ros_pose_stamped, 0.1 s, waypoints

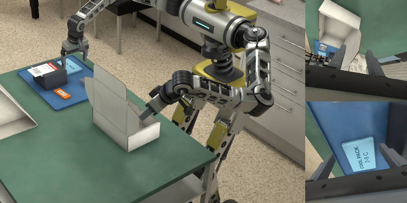R 419 -492 58, 0 -17 -99, 100 2 -1, 103. L 538 190 210, 15 -56 -81, 96 29 -2, 46. Base. Camera 1344 1138 1093, -55 -63 -56, -77 63 4
right_pose: {position: {x: 0.4186, y: -0.4919, z: 0.0582}, orientation: {x: 0.696, y: 0.713, z: -0.062, w: 0.060}}
right_gripper: {position: 0.1031}
left_pose: {position: {x: 0.5384, y: 0.1899, z: 0.2102}, orientation: {x: 0.565, y: 0.766, z: -0.190, w: 0.242}}
left_gripper: {position: 0.0462}
base: {forward: 0.0000, left: 0.0000, turn_left: 0.000}

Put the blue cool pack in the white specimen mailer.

right_pose: {position: {x: 0.4212, y: -0.5347, z: 0.0392}, orientation: {x: 0.697, y: 0.712, z: -0.063, w: 0.061}}
left_pose: {position: {x: 0.5394, y: 0.1905, z: 0.2092}, orientation: {x: 0.565, y: 0.766, z: -0.190, w: 0.242}}
base: {forward: 0.0003, left: 0.0000, turn_left: 0.000}
